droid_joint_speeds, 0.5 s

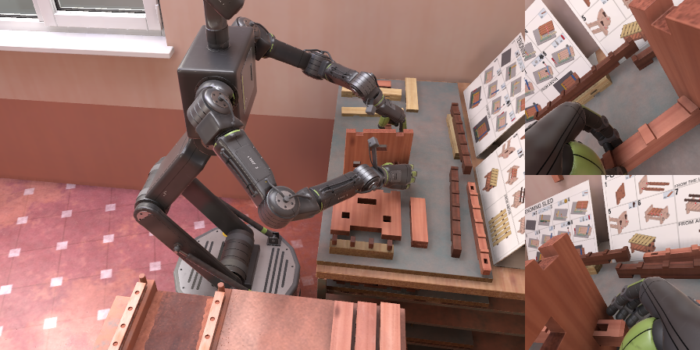R joints 52 38 -71 87 72 -19 55, 565 -32 864, -3 83 -56, 100 3 0, 46, tips 15 17 124, 21 77 126, 3 77 125, -12 78 121, -28 79 109. L joints 52 27 -57 100 25 -88 59, 549 116 873, 1 2 -100, -100 -10 -1, 16, tips 13 -30 124, 23 -61 125, 9 -60 124, -10 -43 55, -22 -42 51. Torso joints 408. Base. Camera 419 -1382 1972, -16 74 -65, 98 17 -4

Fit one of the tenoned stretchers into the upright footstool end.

[0.03, 0.08, -0.01, 0.01, 0.19, 0.00, -0.16, 0.54, -0.003, -0.003, 0.001, 0.000, 0.000, 0.000, 0.000, 0.000, 0.000, 0.000, 0.000, 0.000, 0.000, 0.000, 0.000, -0.12, 0.11, 0.09, 0.01, 0.08, 0.25, -0.02, 0.99, 0.002, 0.000, 0.000, 0.000, 0.000, 0.000, 0.000, 0.001, -0.002, 0.000, 0.000, 0.000, 0.000, 0.000, 0.000, 0.000, 0.000, 0.000, 0.000]
